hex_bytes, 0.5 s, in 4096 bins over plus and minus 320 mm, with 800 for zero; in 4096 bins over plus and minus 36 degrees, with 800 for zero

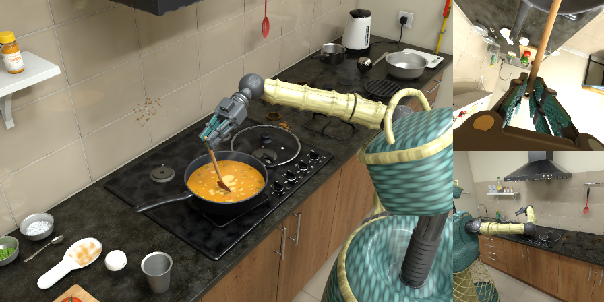R -63 781 1152, -59 39 -71, 77 1 -64, 15. Base. Camera 1098, -1 58 81, 100 1 0

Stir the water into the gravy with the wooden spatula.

7C5773889800800800FF6800800800
